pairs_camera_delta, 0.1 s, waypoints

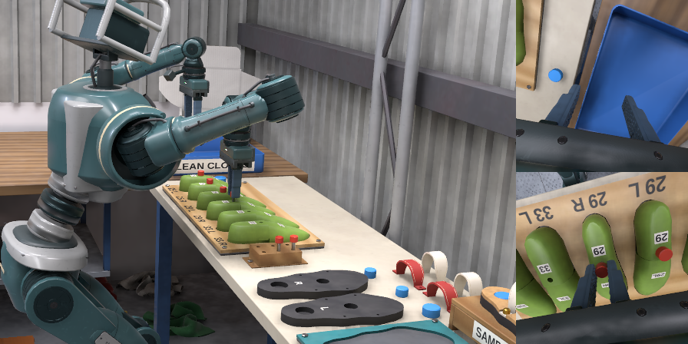R -59 48 2061, -5 97 25, -35 -25 90, 17. L -194 -158 2478, -5 97 25, -43 -24 87, 60. Base. Camera 633, 5 -97 -24

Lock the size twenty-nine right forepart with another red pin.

R: position x=-1 y=+12 z=+3 rotation rx=-0.1 ry=+0.3 rz=+0.6 grip=-16 | L: position x=+0 y=+0 z=+0 rotation rx=-0.1 ry=+0.2 rz=+0.0 | base forward=+0 left=+0 turn_left=+0.0
